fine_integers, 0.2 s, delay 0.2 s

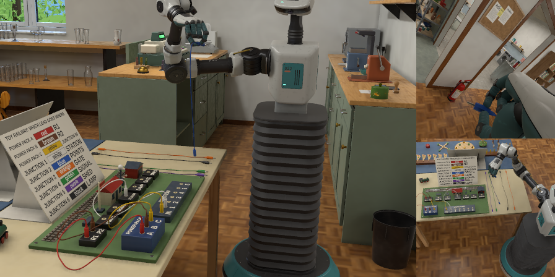R 419 -335 1269, 24 32 -92, 57 72 40, 1, tips 19 35 106, 20 56 107, 6 45 63, -10 43 56, -22 42 51. Base. Camera 2184 29 1416, -95 -18 -26, -19 98 2
41859,-33471,126874,9735,27974,5810,62,1869,3512,10614,1991,5610,10726,634,4537,6280,-1004,4279,5570,-2187,4216,5071,0,0,0

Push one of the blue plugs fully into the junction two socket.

41734,-33459,126934,9722,27955,5817,0,1958,4195,10365,2061,4902,10250,635,4535,6289,-1015,4289,5543,-2170,4149,5134,-10,1,0
